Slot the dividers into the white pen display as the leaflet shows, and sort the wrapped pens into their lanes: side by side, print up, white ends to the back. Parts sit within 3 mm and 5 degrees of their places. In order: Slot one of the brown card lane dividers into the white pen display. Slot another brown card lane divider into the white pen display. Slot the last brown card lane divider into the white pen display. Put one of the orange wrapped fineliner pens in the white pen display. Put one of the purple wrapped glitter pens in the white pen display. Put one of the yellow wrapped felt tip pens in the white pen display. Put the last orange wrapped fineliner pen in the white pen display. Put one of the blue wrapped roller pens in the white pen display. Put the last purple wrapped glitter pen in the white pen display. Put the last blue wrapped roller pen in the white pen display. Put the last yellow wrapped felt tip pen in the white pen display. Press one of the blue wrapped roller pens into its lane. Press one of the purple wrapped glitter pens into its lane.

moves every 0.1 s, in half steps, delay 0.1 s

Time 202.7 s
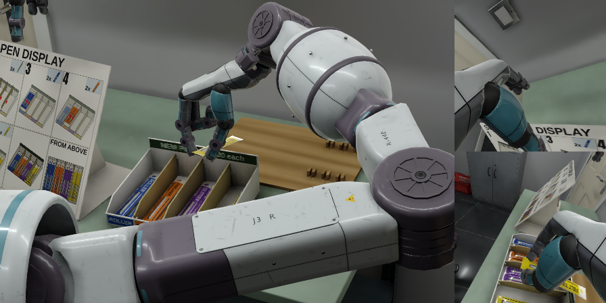C531 R480671532485595474411499546007t522539653i524576654m509555579e552639435 L394635602500600500491500400119t522514652i530370654m506370654e289622546

R500502486
R501502497496498501500
hold
hold
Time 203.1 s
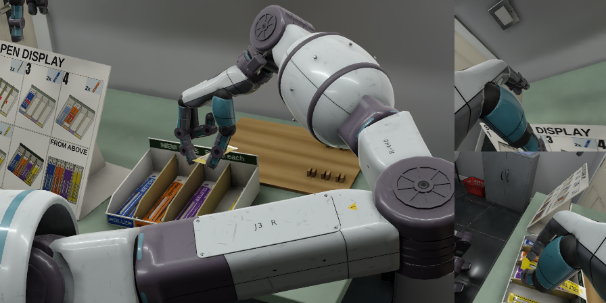C531 R480671529486594470409499542007t522539653i524576654m509555579e552639435 L394635602500600500491500400119t522514652i530370654m506370654e289622546

R500522500499502498500
R502544499501504497500
R502558499
R502560499500502500500
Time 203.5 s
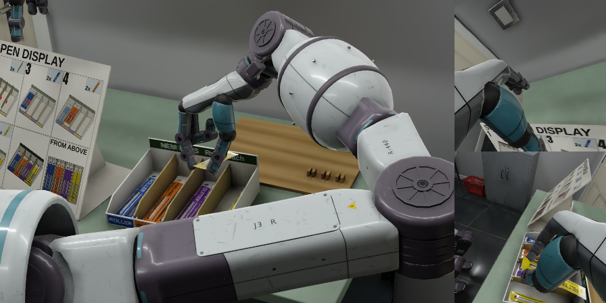C531 R480677529486594470410501544007t522539653i524576654m509555579e552642434 L394635602500600500491500400119t522514652i530370654m506370654e289622546

R500562500499502498500
R500560500
R500552500
R500540500
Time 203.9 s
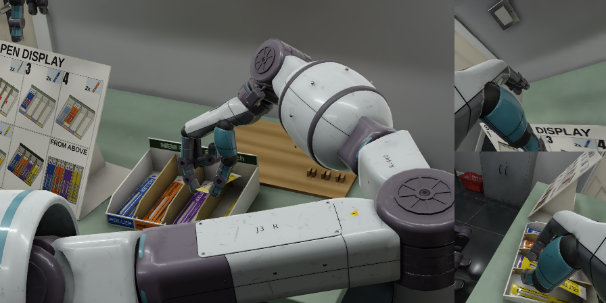C531 R481689529487594469411502545007t522539653i524576654m509555579e552644433 L394635602500600500491500400119t522514652i530370654m506370654e289622546

R500528500
R500520500
R500510500
Rt503513496i501489497m500501500
